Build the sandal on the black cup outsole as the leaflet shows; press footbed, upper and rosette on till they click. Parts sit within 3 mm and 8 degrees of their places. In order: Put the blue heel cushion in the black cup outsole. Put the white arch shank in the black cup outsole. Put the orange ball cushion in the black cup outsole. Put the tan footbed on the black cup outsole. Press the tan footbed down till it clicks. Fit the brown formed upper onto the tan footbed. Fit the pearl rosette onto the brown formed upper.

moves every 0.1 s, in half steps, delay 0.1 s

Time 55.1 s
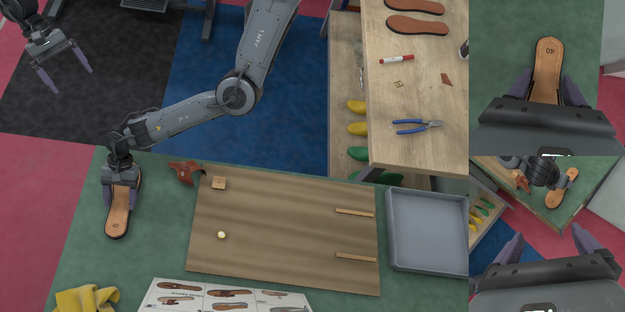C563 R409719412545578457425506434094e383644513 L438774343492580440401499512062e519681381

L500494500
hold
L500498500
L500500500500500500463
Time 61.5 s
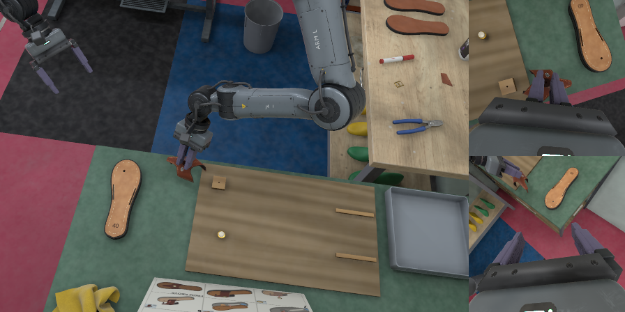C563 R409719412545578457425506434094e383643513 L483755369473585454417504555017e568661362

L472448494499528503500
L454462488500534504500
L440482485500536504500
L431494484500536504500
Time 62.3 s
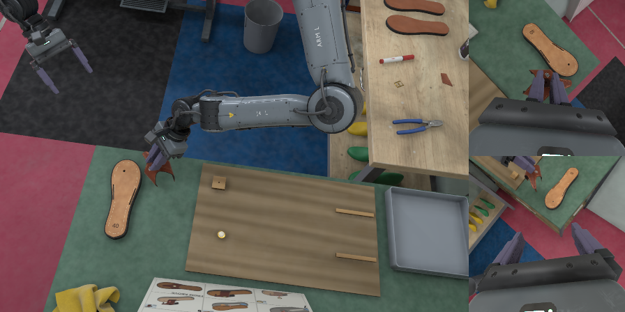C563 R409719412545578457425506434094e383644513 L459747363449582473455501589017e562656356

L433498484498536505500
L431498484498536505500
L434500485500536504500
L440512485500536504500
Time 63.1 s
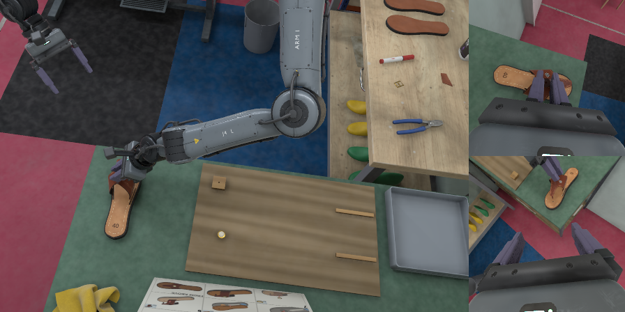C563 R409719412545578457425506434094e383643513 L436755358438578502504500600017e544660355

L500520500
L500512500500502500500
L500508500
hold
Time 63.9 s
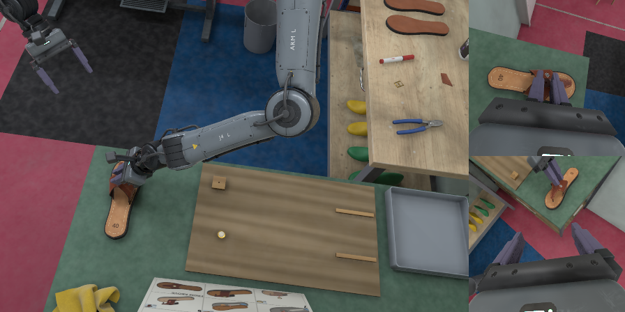C563 R409719412545578457425506434094e383643513 L436758359437578503506501600017e543662356

L500508500
L500508500
L500506500
L501506497
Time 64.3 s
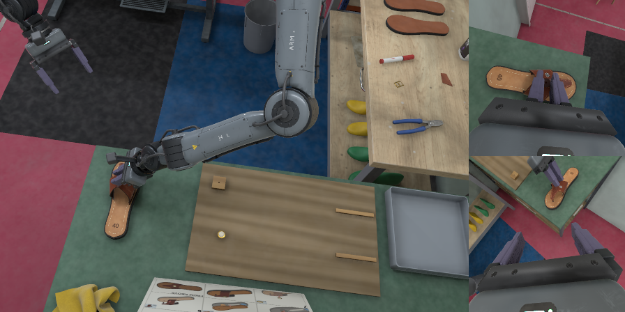C563 R409719412545578457425506434094e383643513 L436760359437578503506501600017e542662356

L501506497
L500504500
hold
L500502500
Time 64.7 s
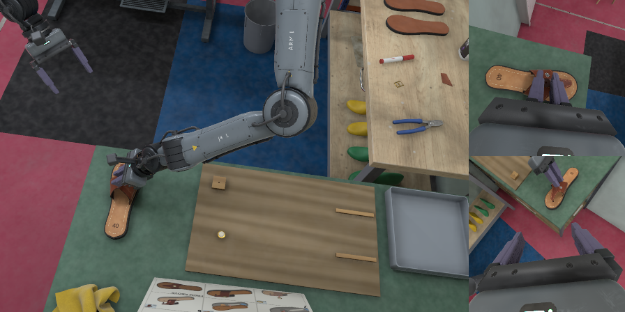C563 R409719412545578457425506434094e383643513 L436761358437578503506501600017e542663357

hold
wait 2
L500502500
L500504500
L500506500
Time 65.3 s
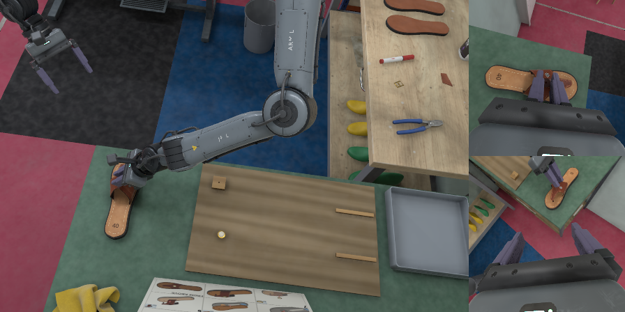C563 R409719412545578457425506434094e383643513 L436761358437578503506501600017e542663357

L500508500
L500508500
hold
L500504500
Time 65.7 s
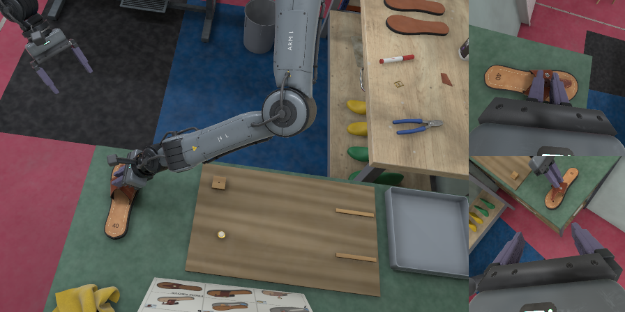C563 R409719412545578457425506434094e383643513 L436762358437578503506501600017e542663357

L500500500
L500494500
L500492500
L499492498
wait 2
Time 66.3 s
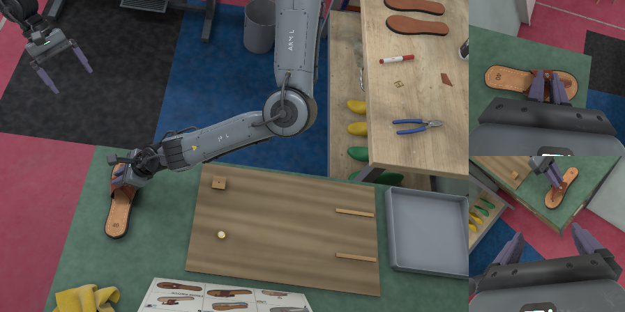C563 R409719412545578457425506434094e383644513 L436761358437578504506501600017e542663357

hold
L500500500
L500504500
L500506500
L500504500500500500515
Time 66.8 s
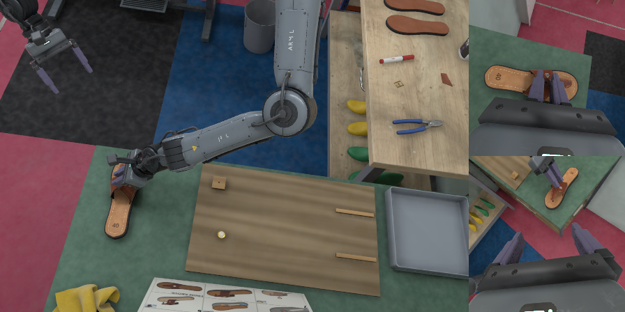C563 R409719412545578457425506434094e383643513 L436761358437578504507501600017e542663357

L499502498500500500510
hold
hold
hold
L501502497
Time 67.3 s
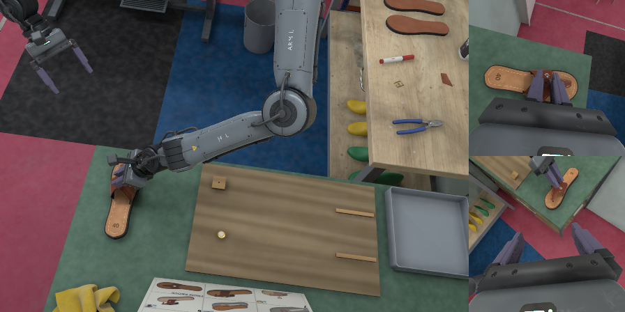C563 R409719412545578457425506434094e383643513 L436761359437578504507501600026e542663357

hold
hold
L501490502499498498500
L506478498499494498525
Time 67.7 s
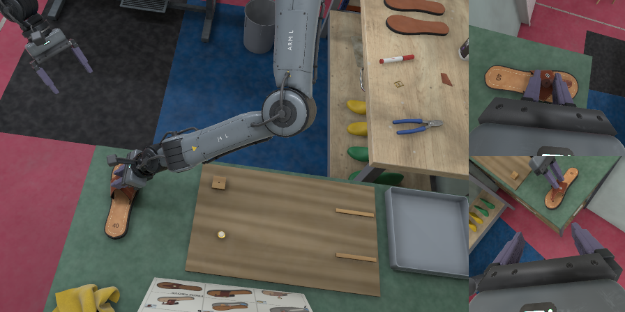C563 R409719412545578457425506434094e383644513 L436761358437578503506501600027e542663357

L523466487500486500500
L546464475502476499500
L569478464502470499500
L584494458502468499500
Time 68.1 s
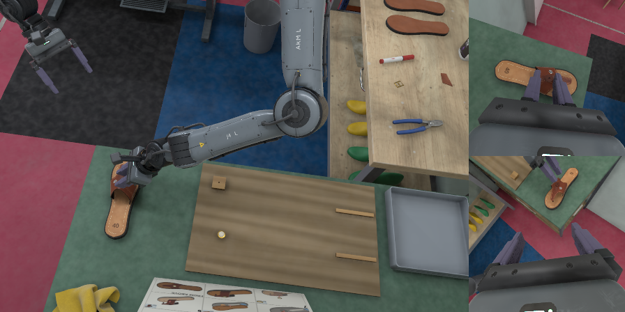C563 R409719412545578457425506434094e383643513 L443754354438578495493500600028e553658355

L592500455501468497500
L593500452501466497500
L593500452500466500500
L596502453500466500500
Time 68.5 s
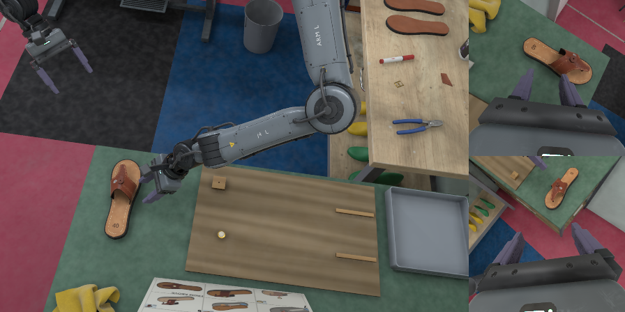C563 R409719412545578457425506434094e383643513 L461754345442579482471500596052e563654355

L596502453501466497500
L593500452501468497500
L594500454501468497500
L596502455501466497500
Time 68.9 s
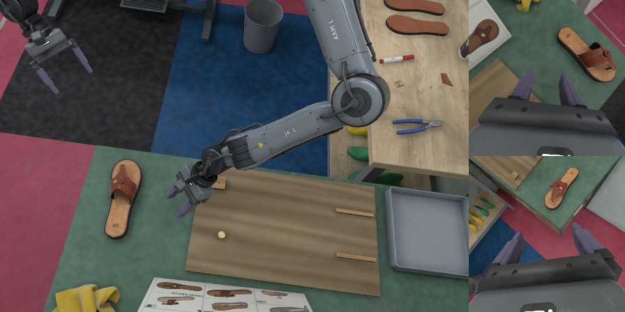C563 R409719412545578457425506434094e383643513 L482754335449580469448500585052e574646355

L596504455499466498500
L590508456500466500500
L578524463502466499500
L562542471501468497500
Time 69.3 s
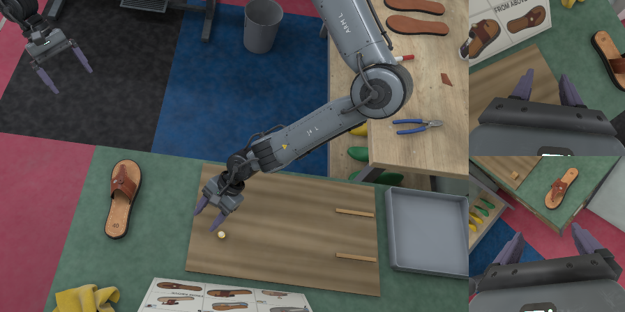C563 R409719412545578457425506434094e383643513 L505756324461581456425500567052e582640356

L536550483501474497500
L515546494500482500500
L506532498500490500500
L502518499499494498500
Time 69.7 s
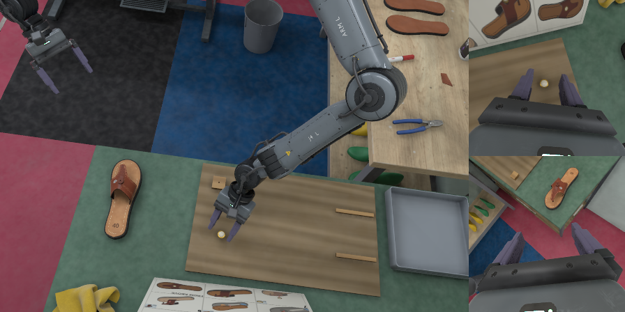C563 R409719412545578457425506434094e383643513 L512766321469582451415500553052e579647358

L499508498
L500506500500498500500
hold
hold
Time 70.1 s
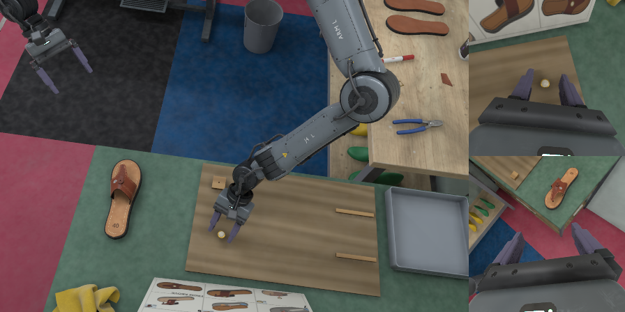C563 R409719412545578457425506434094e383643513 L512768321471582450414500551052e579649359

hold
L498510501500500500490
L498520501
L497526503
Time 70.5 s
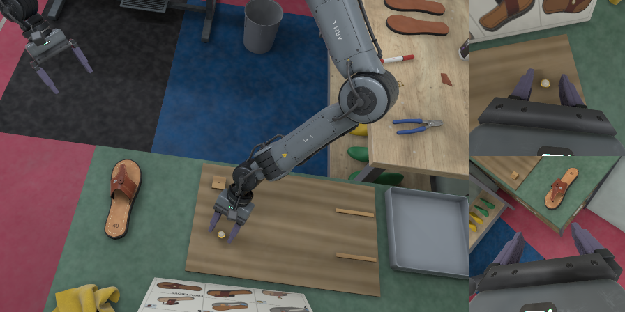C563 R409719412545578457425506434094e383644513 L512770321471582450414500551051e578650359

L500526500
L500524500
L500520500
L501512502
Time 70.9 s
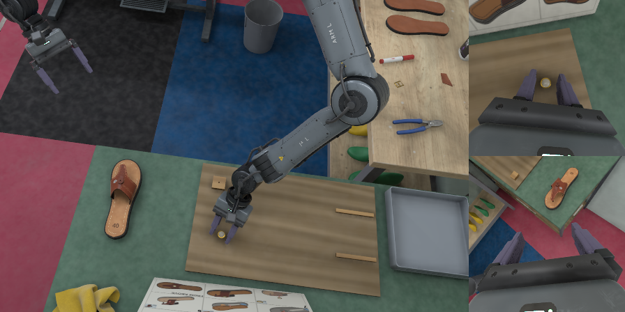C563 R409719412545578457425506434094e383643513 L511775321471582450414500551042e576655361

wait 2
L500500500500500500460
L500500500500500500460
L500500500500500500460
hold
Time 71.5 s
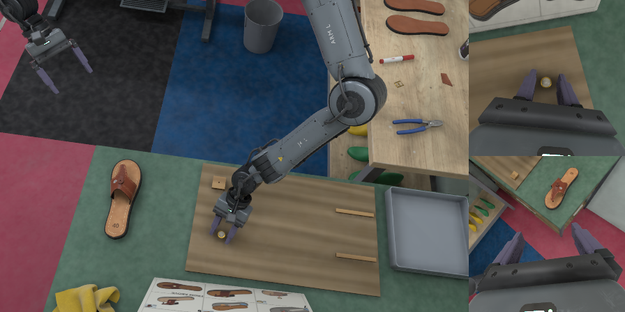C563 R409719412545578457425506434094e383643513 L512776321471582450414500551042e576655361

hold
L500500500500500500472
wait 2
L498498501
L498486501
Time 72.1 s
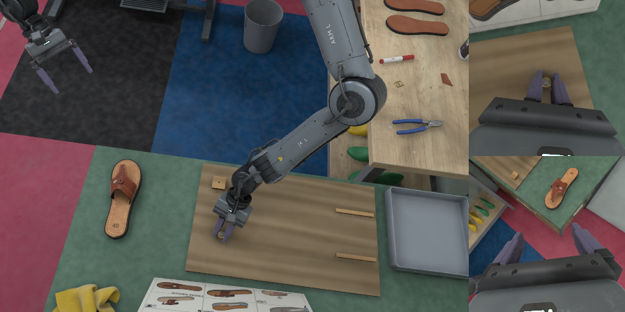C563 R409719412545578457425506434094e383643513 L512776321471582450414500551020e576655361

L499474498
L501468497
L500470500
L500482500
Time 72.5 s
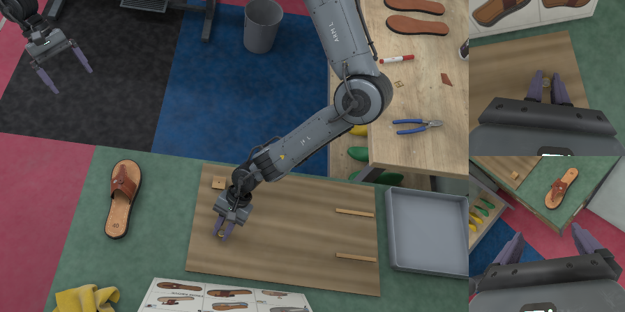C563 R409719412545578457425506434094e383643513 L512770321471582450414500551020e578650359

hold
hold
L500488500
L498472501
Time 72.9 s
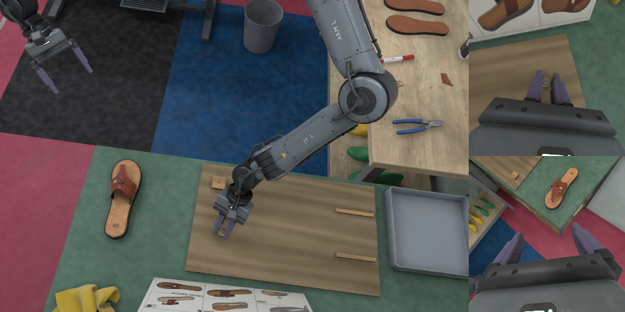C563 R409719412545578457425506434094e383644513 L511768321471582450414500551020e579649359

L493448503
L483430507
L458432519500498500500
L433446531
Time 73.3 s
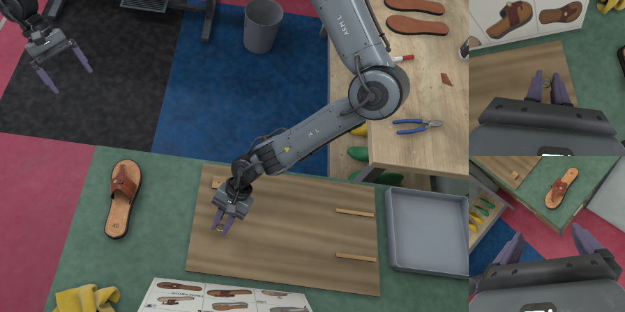C563 R409719412545578456425506434094e383643513 L509756322471581450414501550020e581641356

L413470541500498500500e471522492
L407488541
L406498544500498500500
L406500546
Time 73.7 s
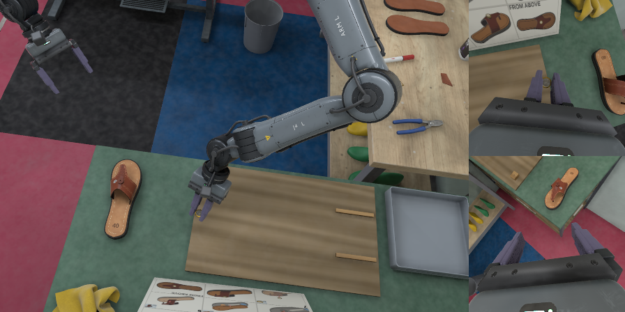C563 R409719412545578457425506434094e383644513 L490750331472581449413500549020e574649356

L406500544
L407500541500498500500
L406500544
L406500546
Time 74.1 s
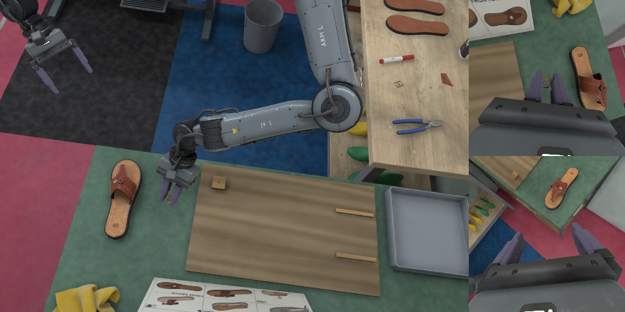C563 R409719412545578457425506434094e383644513 L469750341472582449412500548020e560661359

L406500544501498502500
L407500543
L409504543
L417508540
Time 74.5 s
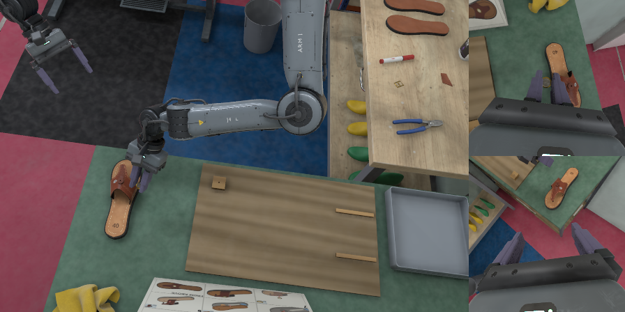C563 R409719412545578457425506434094e383644513 L449750351472581449412500547020e543671364

L440520528498498501500
L467532515
L490530506500500500500
L499520503
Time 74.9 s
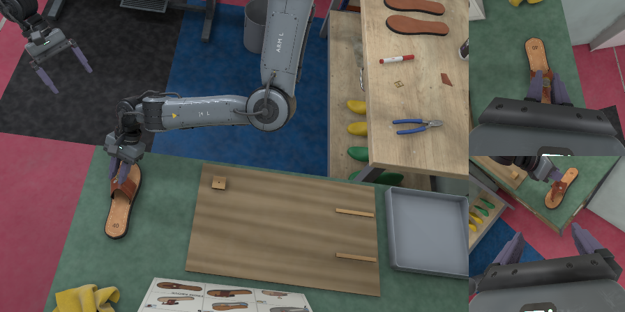C563 R409719412545578457425506434094e383644513 L438756356473581448411500547020e533674367

L500510500
L500506500
hold
hold
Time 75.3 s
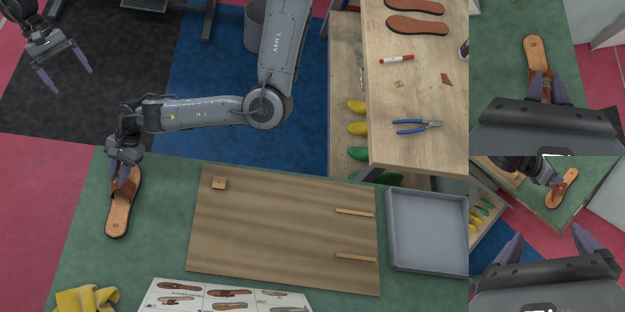C563 R409719412545578457425506434094e383644513 L438758356473581448412500547020e533674368

hold
L500502500
L500506500
L499506503
L500504500
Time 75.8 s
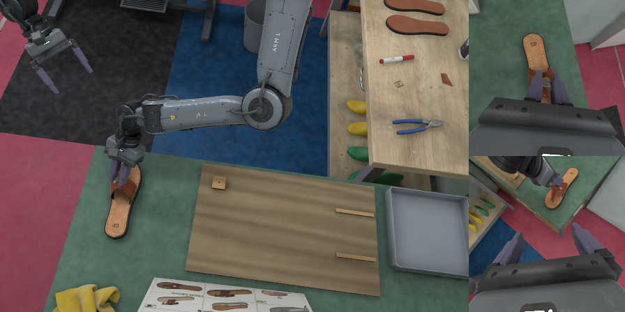C563 R409719412545578457425506434094e383644513 L438759356473581448412500547020e532674368

L500506500
L500506500
L500504500
L500504500
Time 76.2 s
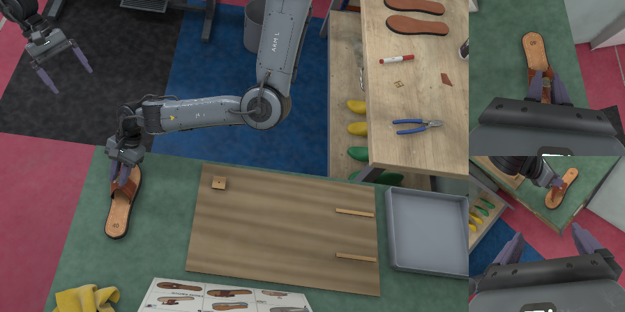C563 R409719412545578457425506434094e383644513 L437760356473581448412500547020e532674368

hold
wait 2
L502502499
L500504500
L500508500
